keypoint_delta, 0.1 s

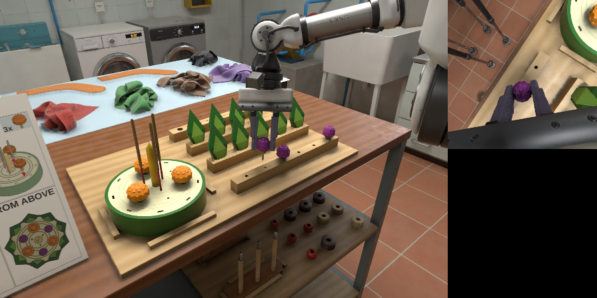R 76 334 599, -5 93 -37, -99 0 14, 28. Base. Camera 1273, -2 50 87, 100 3 0

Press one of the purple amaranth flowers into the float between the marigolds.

R458471502482500504537500492 B500500500
